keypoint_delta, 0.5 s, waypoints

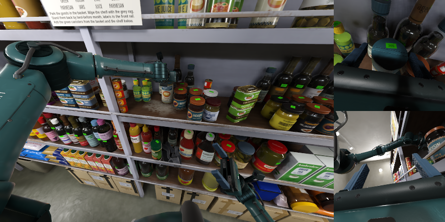R 171 356 221, -62 -75 24, 34 1 94, 100. L 4 210 611, 16 43 89, 98 -1 -18, 94. Base. Head 10 35. Camera 1440, 0 57 82, 100 0 0

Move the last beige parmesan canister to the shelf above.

R500500500 L500500500440500511559500489
